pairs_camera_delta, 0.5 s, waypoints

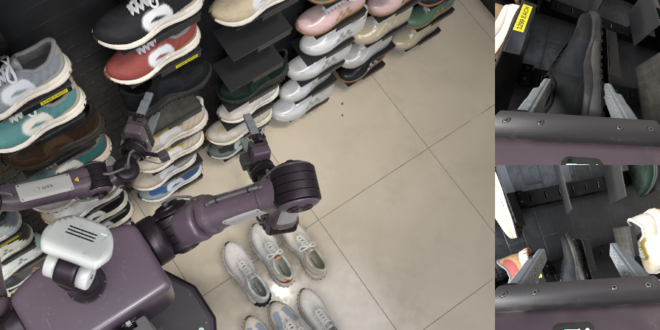R -2 -90 1761, -31 -78 54, -7 59 81, 95. L -255 -156 1765, 26 -85 46, 9 49 87, 78. Camera 2689, 6 -32 -95

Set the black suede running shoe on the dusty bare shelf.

R: position x=+0 y=+0 z=+0 | L: position x=-4 y=-4 z=+2 rotation rx=+0.1 ry=-0.8 rz=-2.4 grip=-11
